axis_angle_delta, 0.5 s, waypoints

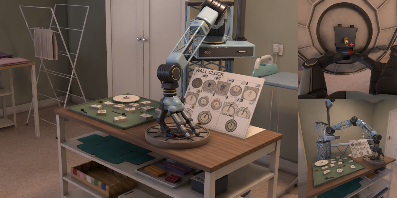R 845 -350 39, 7 5 -100, 75 66 8, 18, tips 0 -23 157, 30 123 158, 0 18 160, -30 122 159. Base. Camera 2711 -592 708, -96 7 -26, 7 100 0

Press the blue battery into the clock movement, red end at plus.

position: 0.0 0.0 -1.5; gripper: 1.6; thumb: 0.0 0.2 0.0; index: 0.0 0.1 -0.1; middle: 0.0 0.0 0.0; ring: 0.0 0.2 -0.2
